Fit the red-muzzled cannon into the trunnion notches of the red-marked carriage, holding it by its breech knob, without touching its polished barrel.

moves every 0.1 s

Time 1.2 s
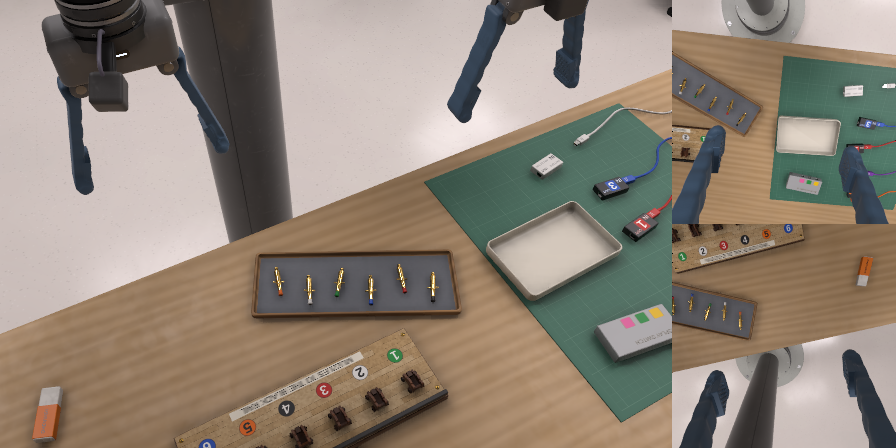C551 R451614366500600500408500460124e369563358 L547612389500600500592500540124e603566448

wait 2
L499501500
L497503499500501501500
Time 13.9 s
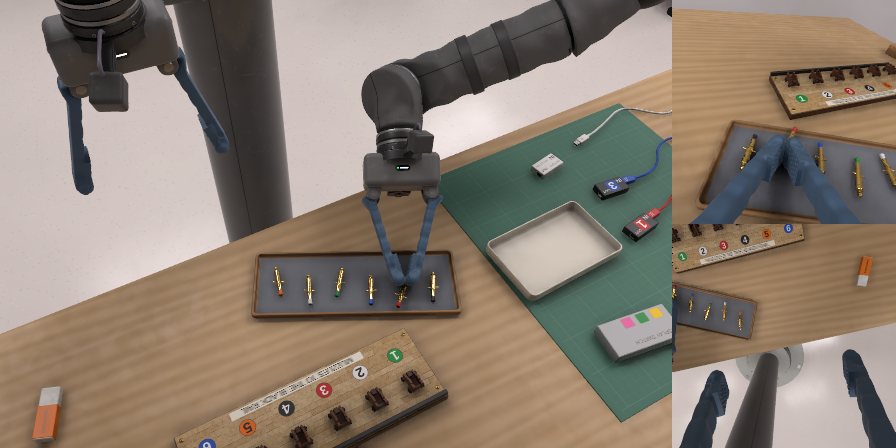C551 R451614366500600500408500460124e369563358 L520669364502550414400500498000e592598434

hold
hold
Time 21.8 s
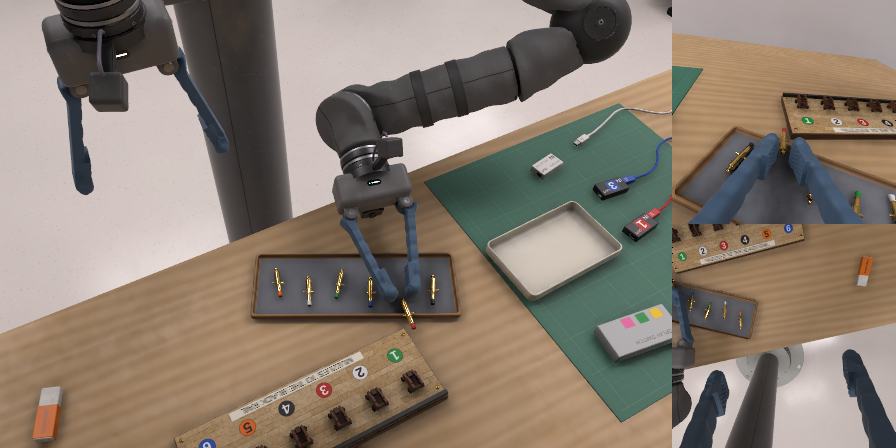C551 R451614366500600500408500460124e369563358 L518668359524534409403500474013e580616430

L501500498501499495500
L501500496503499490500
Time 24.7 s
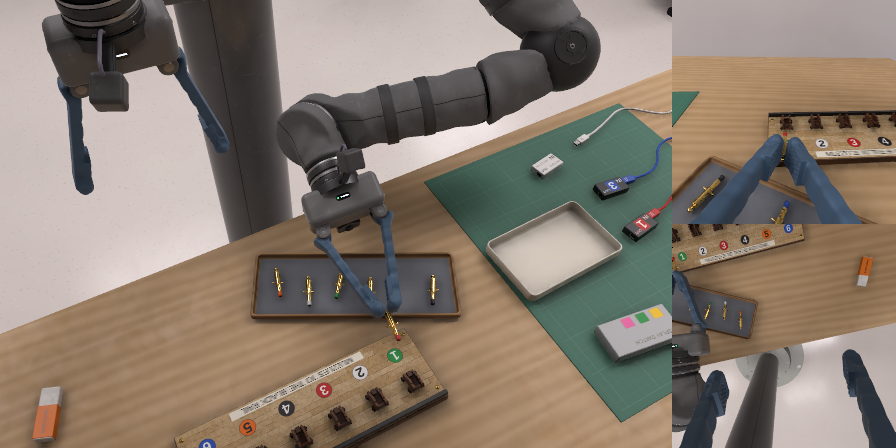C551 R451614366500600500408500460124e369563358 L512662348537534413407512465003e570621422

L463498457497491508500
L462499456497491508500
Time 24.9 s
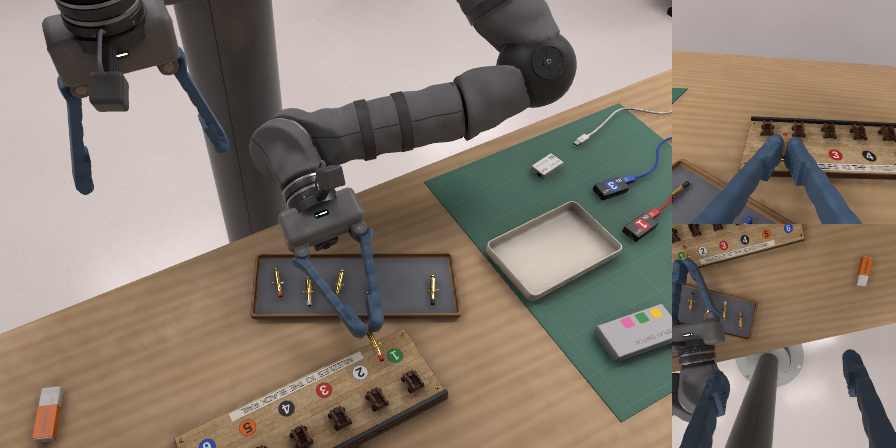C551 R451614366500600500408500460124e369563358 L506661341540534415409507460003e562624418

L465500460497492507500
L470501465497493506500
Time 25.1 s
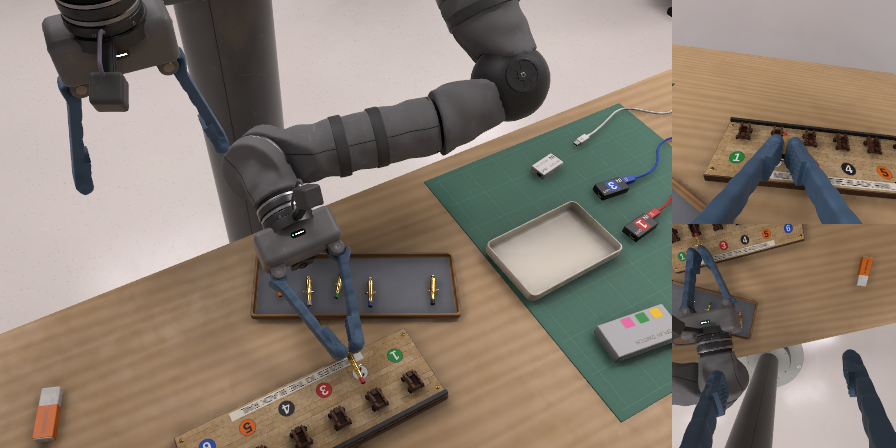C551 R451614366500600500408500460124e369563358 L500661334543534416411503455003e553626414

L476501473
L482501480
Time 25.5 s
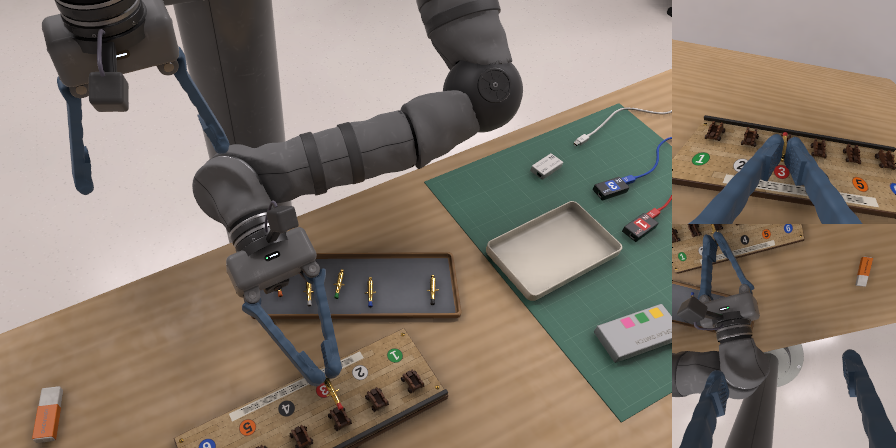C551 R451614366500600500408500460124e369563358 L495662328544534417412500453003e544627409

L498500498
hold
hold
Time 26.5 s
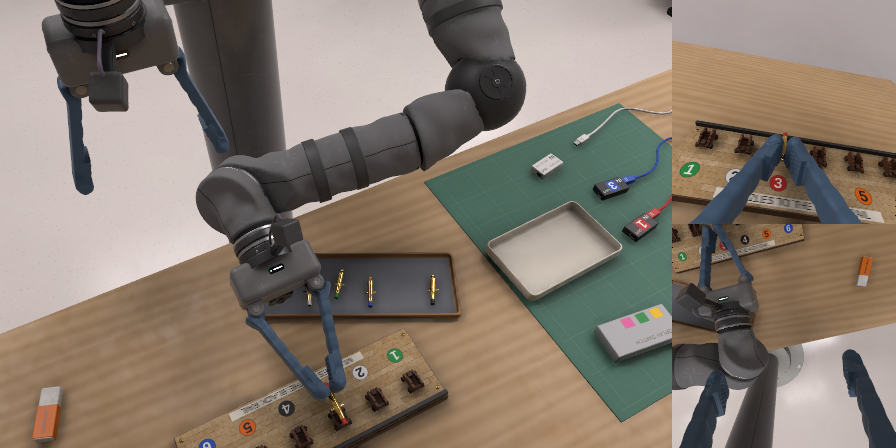C551 R451614366500600500408500460124e369563358 L496663324544534417412500453003e544624407

L504503493
L503502495
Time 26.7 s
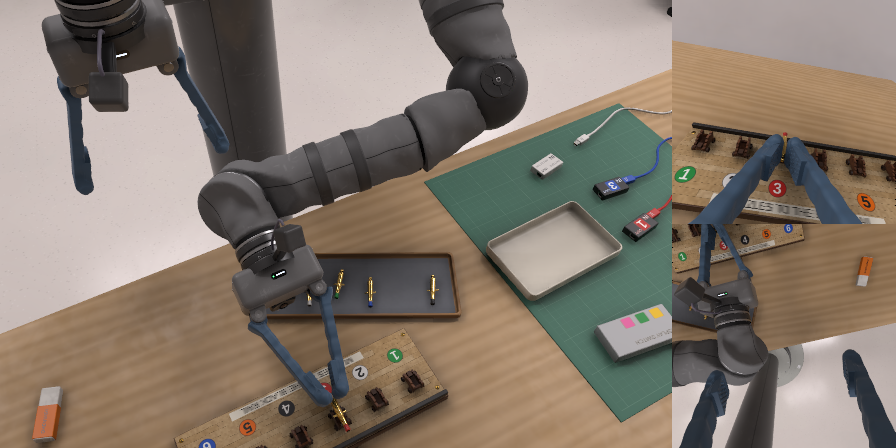C551 R451614366500600500408500460124e369563358 L497663322544534417412500453003e544623406

L502502497
hold
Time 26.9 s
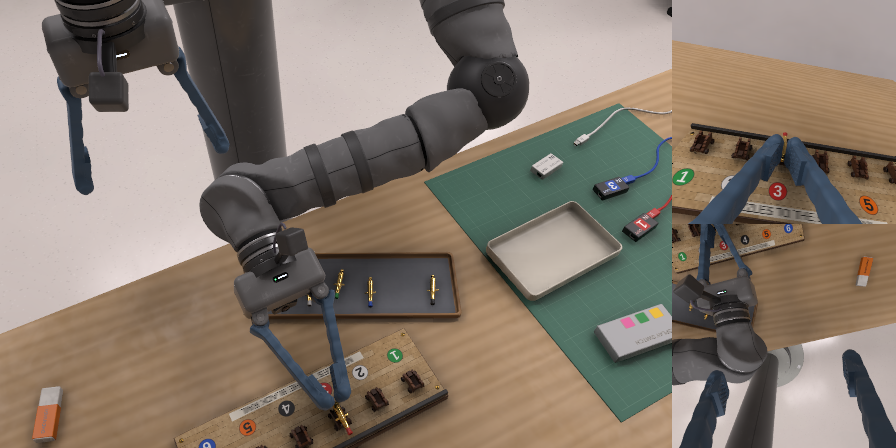C551 R451614366500600500408500460124e369563358 L497663322544534417412500453003e544623406

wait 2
L500501500
L500502499
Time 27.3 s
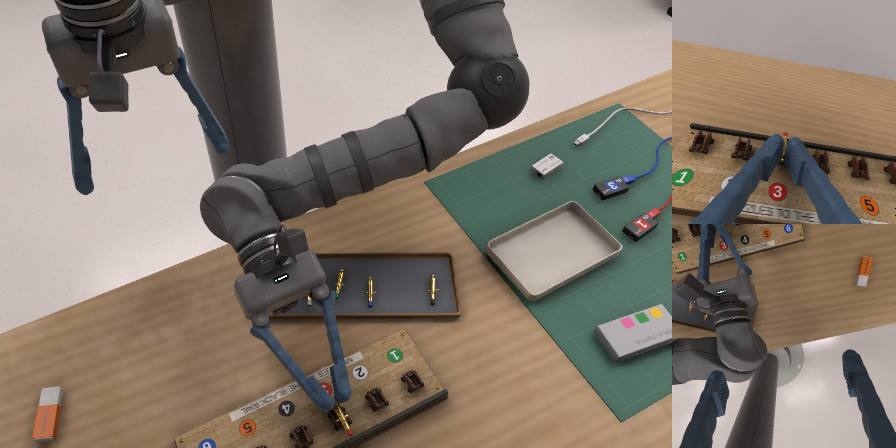C551 R451614366500600500408500460124e369563358 L497664322544534417412500453003e544622406

L500503499
L500503500
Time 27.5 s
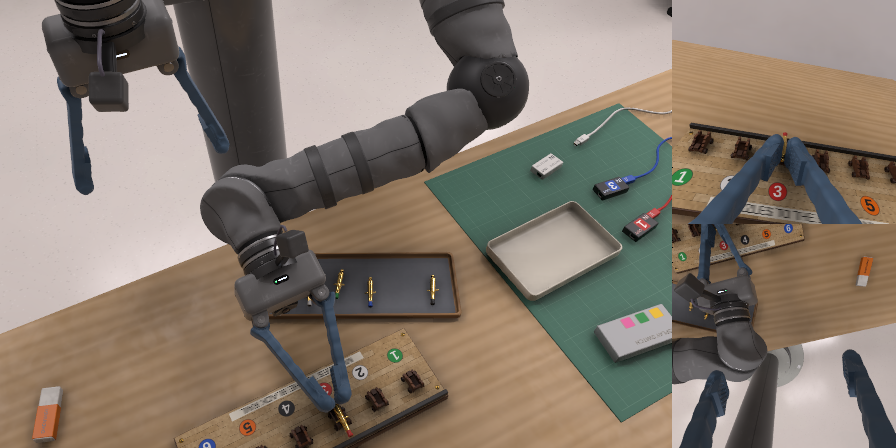C551 R451614366500600500408500460124e369563358 L497664321544534417412500453003e544623406

hold
L500502500
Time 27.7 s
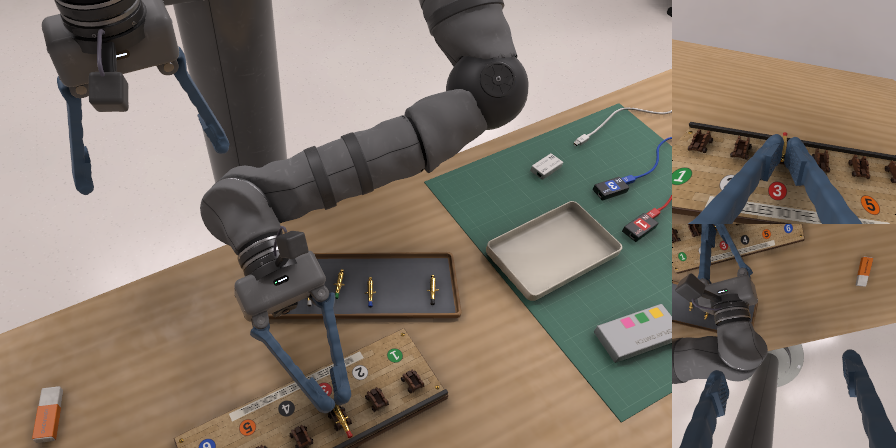C551 R451614366500600500408500460124e369563358 L497664322544534417412500453003e544623406

L500502500
hold
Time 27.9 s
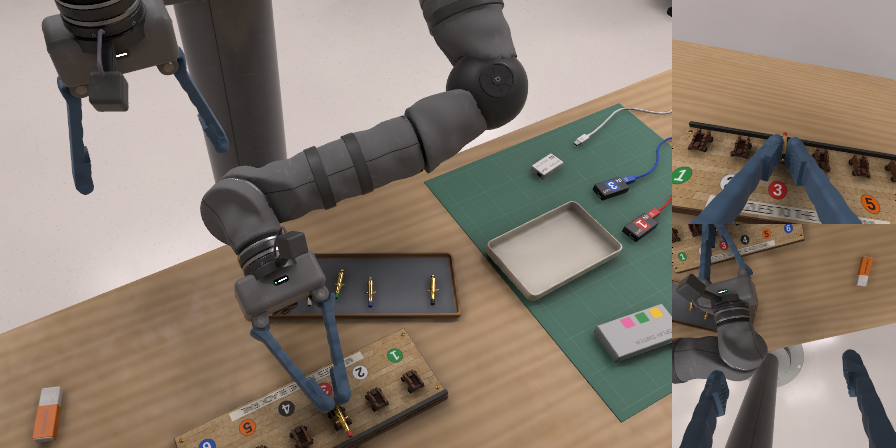C551 R451614366500600500408500460124e369563358 L497664322544534417412500453003e544623406

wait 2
L500500500500500500510
L500500500500500500507
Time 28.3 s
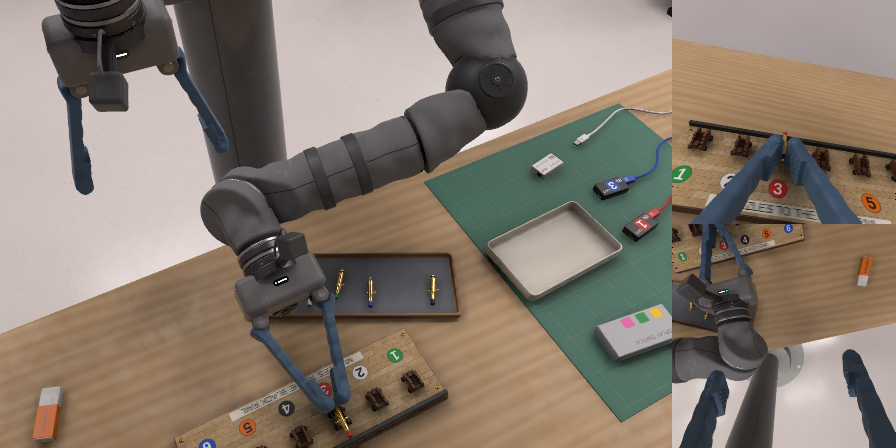C551 R451614366500600500408500460124e369563358 L497665322544534417412500453003e544623406

hold
hold
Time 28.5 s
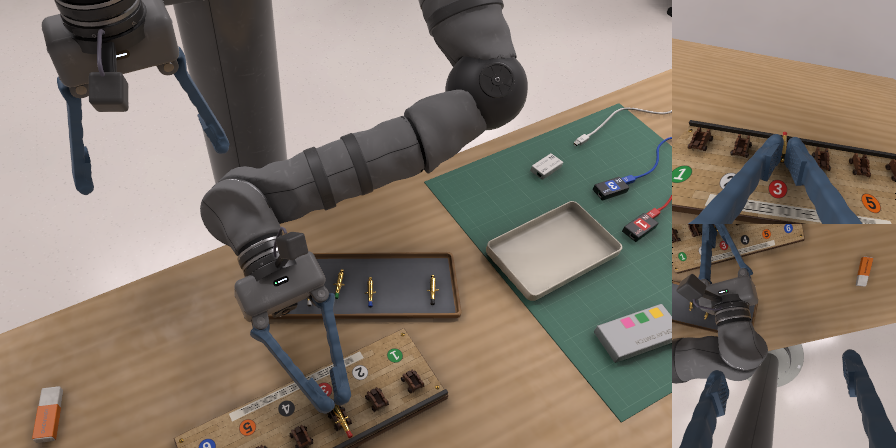C551 R451614366500600500408500460124e369563358 L497665322544534417412500453010e544623406

hold
hold
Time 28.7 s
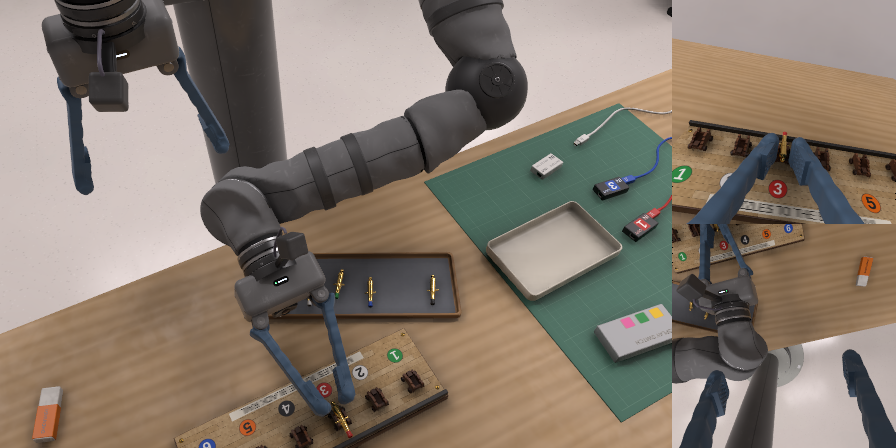C551 R451614366500600500408500460124e369563358 L497665322544534417412500453013e544623406

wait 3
L500500501
L499499503
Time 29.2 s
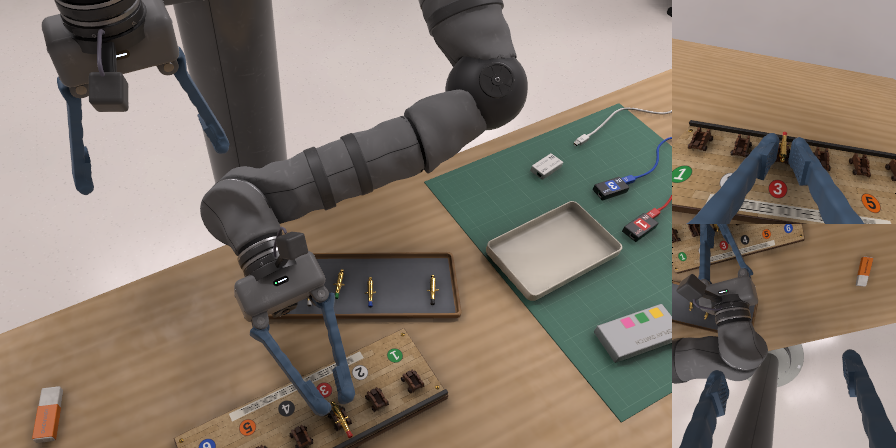C551 R451614366500600500408500460124e369563358 L497665322544534417412500453013e544623406

L497498507
L495496509
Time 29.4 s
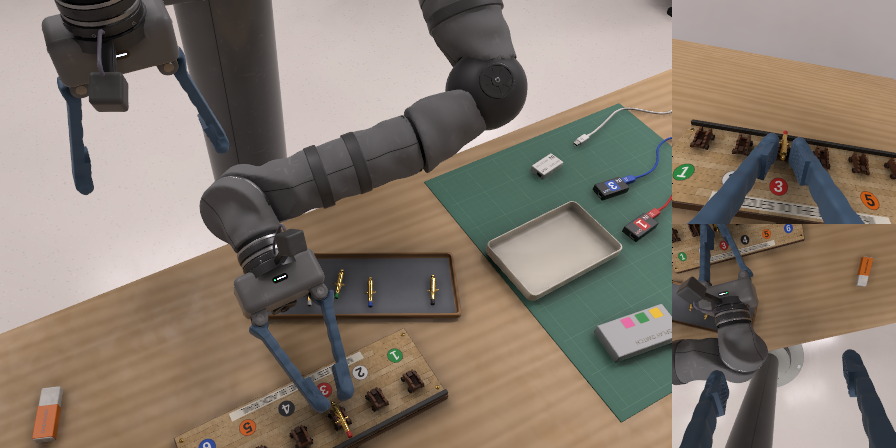C551 R451614366500600500408500460124e369563358 L497664323544534417412500453013e544623407

L494495511
L494493511
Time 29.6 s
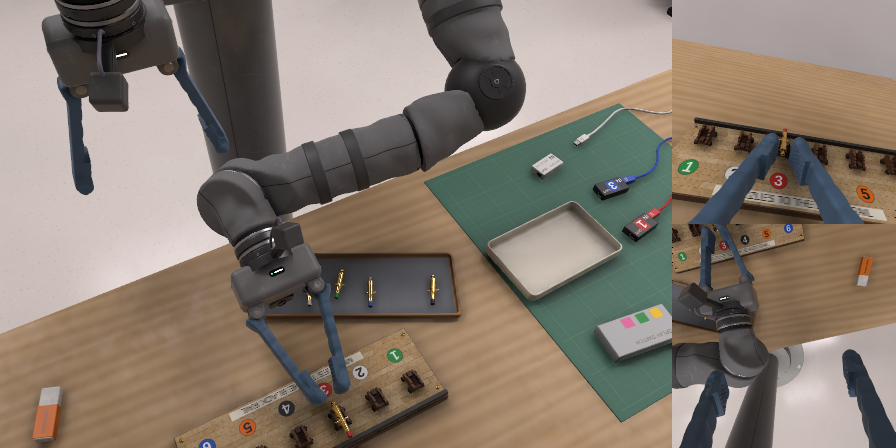C551 R451614366500600500408500460124e369563358 L496664325544534417412500453013e544624407

L496495509
hold
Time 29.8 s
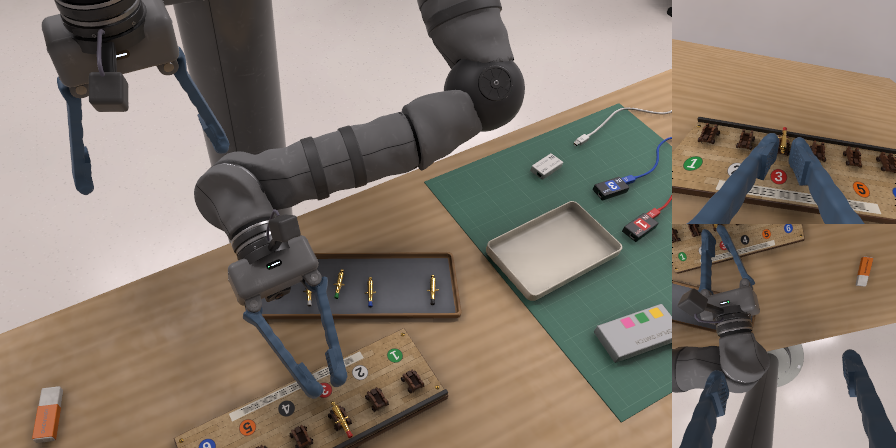C551 R451614366500600500408500460124e369563358 L495663326544534417412500453013e544625408

hold
hold
hold
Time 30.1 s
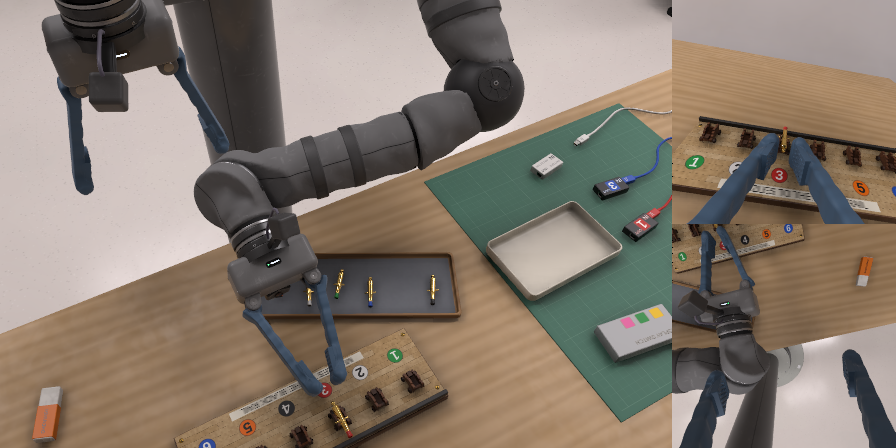C551 R451614366500600500408500460124e369563358 L495663326544534417412500453013e544625408

L499496504
L499492509500500500540
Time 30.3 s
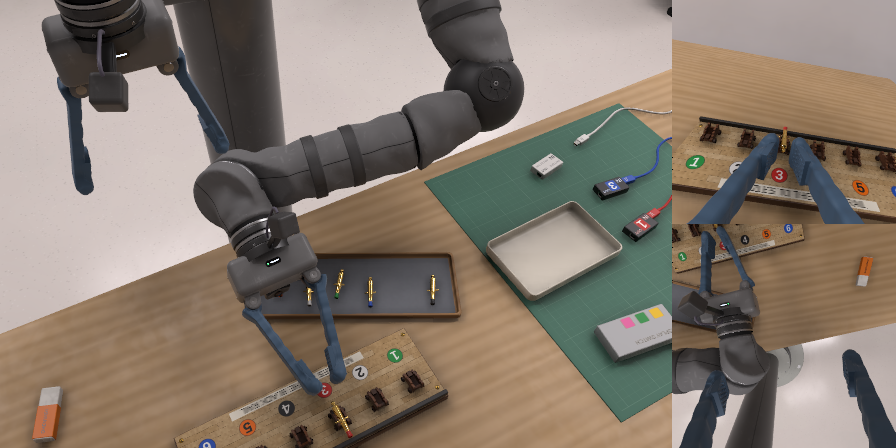C551 R451614366500600500408500460124e369563358 L495662327544534417412500453013e544625408

L501488515500500500540
L505486520500500500540
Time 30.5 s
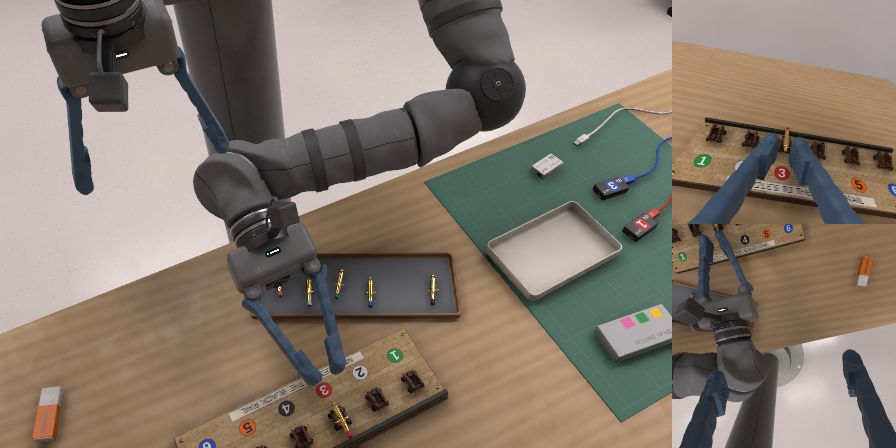C551 R451614366500600500408500460124e369563358 L495660329544534417412500453013e545626409

L509487523500499500540
L513489524500499500540
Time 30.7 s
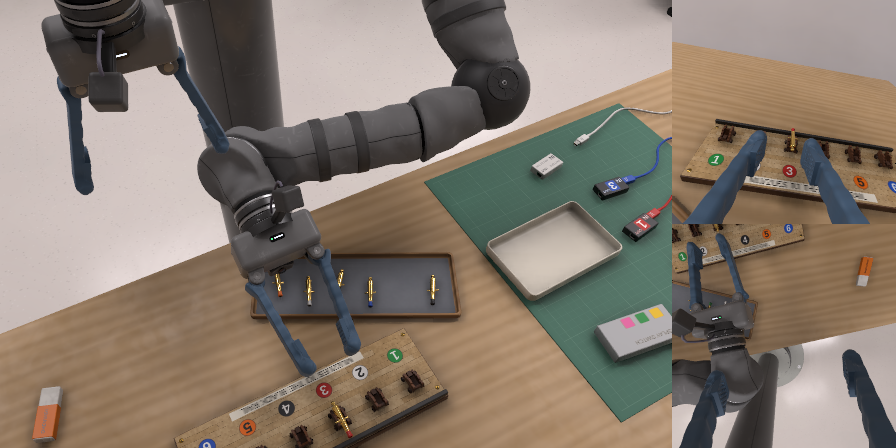C551 R451614366500600500408500460124e369563358 L497658333544534417412500453051e547628411

L513492522500499500540e516504513
L512495518500500500540
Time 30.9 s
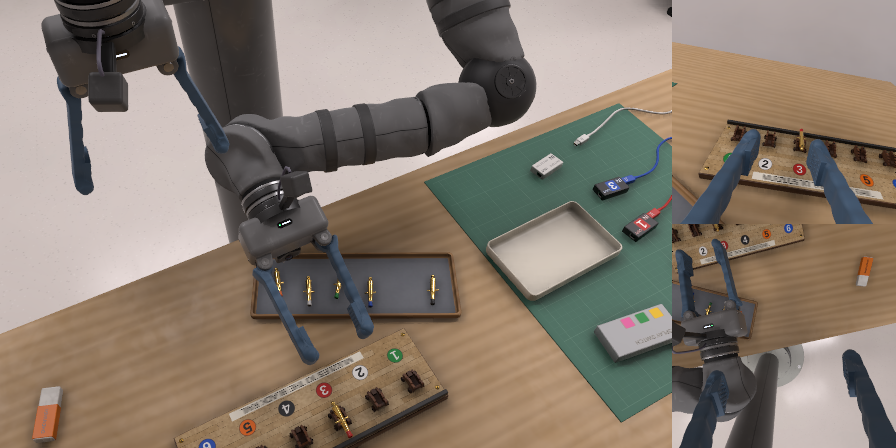C551 R451614366500600500408500460124e369563358 L499657337544535417412500453053e549629414

L508497511500500500540
L505499506500500499540
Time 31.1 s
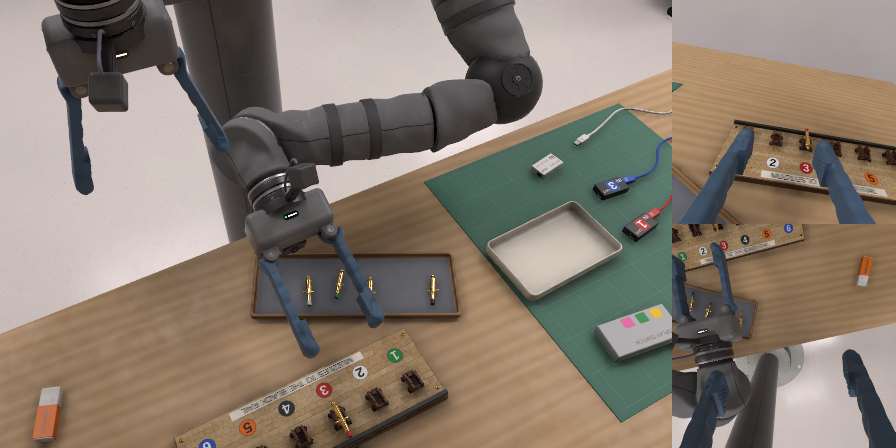C551 R451614366500600500408500460124e369563358 L500656339544535417412500453079e552628415

L502500502500500499540
L500500500500500500533
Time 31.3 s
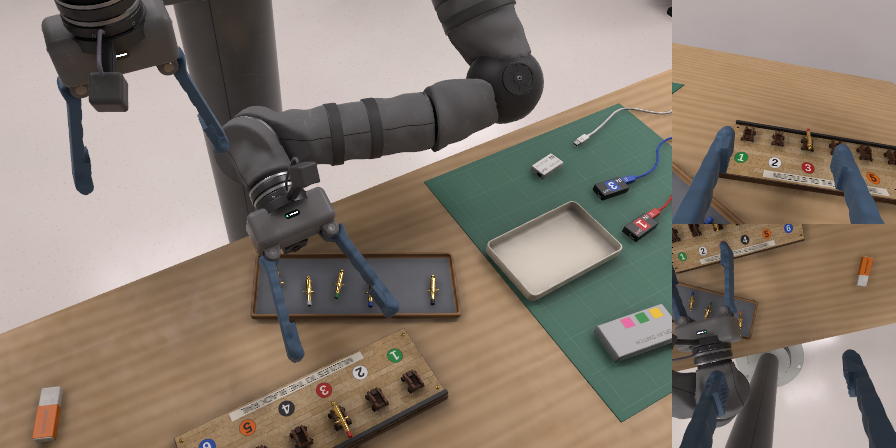C551 R451614366500600500408500460124e369563358 L500656339544534417412500453112e552629415

hold
hold
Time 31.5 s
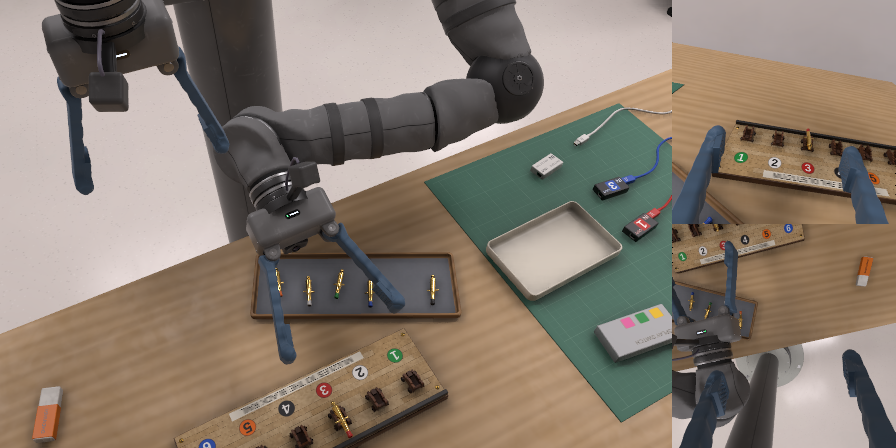C551 R451614366500600500408500460124e369563358 L500656339544534417412500453124e552628415

hold
hold
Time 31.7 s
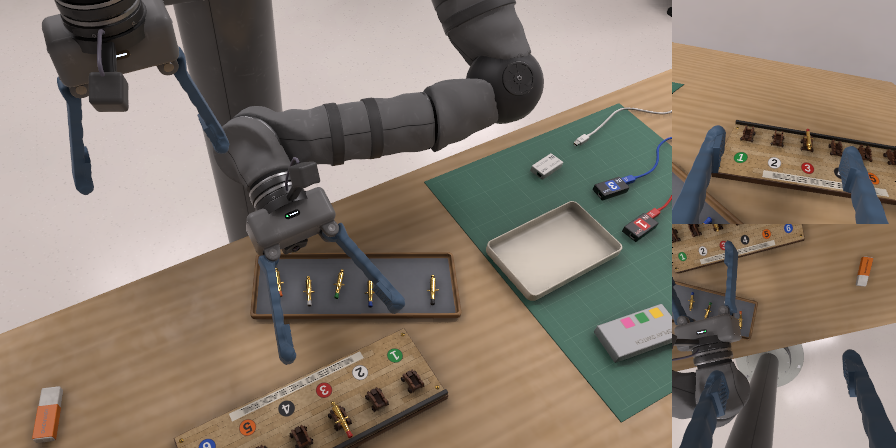C551 R451614366500600500408500460124e369563358 L500656339544534417412500453124e552628415

hold
hold
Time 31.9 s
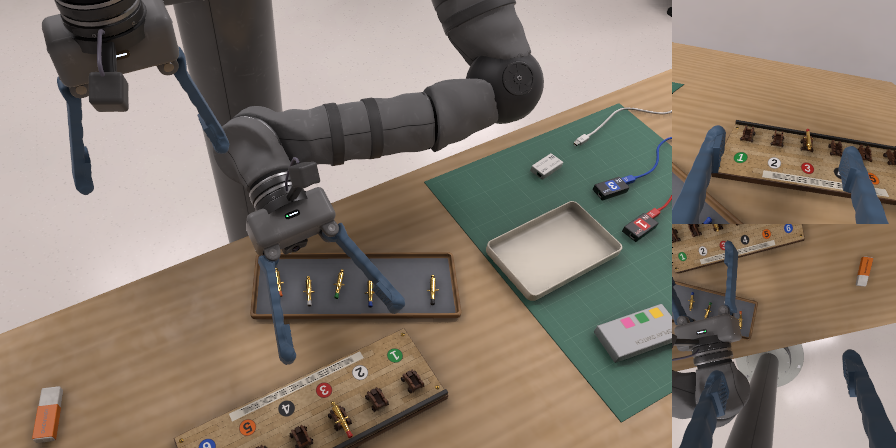C551 R451614366500600500408500460124e369563358 L500656339544534417412500453124e552628415

hold
hold
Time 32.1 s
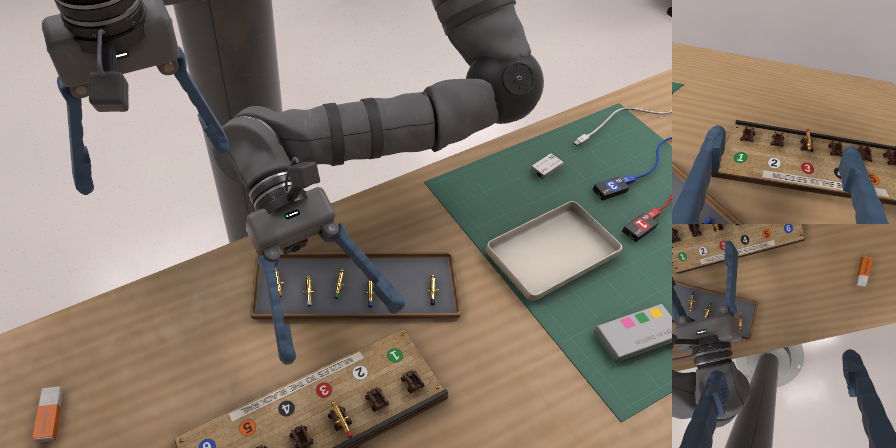C551 R451614366500600500408500460124e369563358 L500656339544534417412500453124e552628415

done
